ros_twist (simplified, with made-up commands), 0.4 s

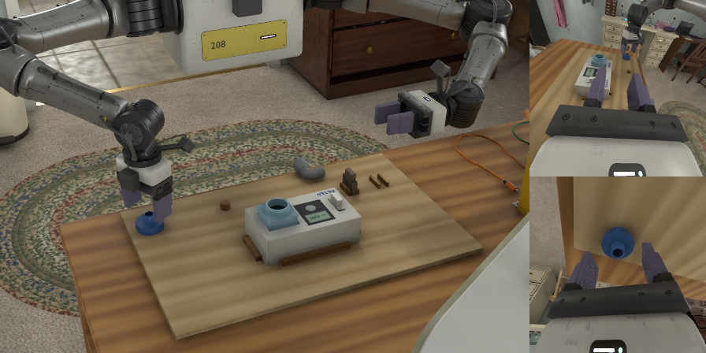R 435 -338 65, 0 0 -100, 87 50 0, 69. L 520 124 194, 1 -100 1, -100 -1 0, 36. Base. Camera 1638 -592 883, -78 32 -53, 38 92 0

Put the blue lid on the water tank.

right_twist: {linear: {x: 0.001, y: 0.000, z: -0.069}, angular: {x: 0.00, y: 0.00, z: 0.00}}
right_gripper: {position: 0.069}
left_twist: {linear: {x: 0.000, y: 0.000, z: 0.000}, angular: {x: 0.00, y: 0.00, z: 0.00}}
left_gripper: {position: 0.036}
cmd_vel: {linear: {x: 0.000, y: 0.000}, angular: {z: 0.000}}
